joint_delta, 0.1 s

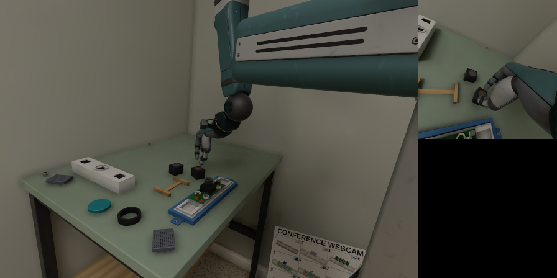R joints -1 66 131 -59 13, 454 30 882, 11 13 -99, 98 -16 8, 12, tips 15 28 124, 15 66 125, 6 44 71. Torso joints 837. Base. Camera -107 387 1133, 79 -55 -26, -55 -83 8

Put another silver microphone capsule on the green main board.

R501491433555568501t500500501i500499500m500500502 B500500500
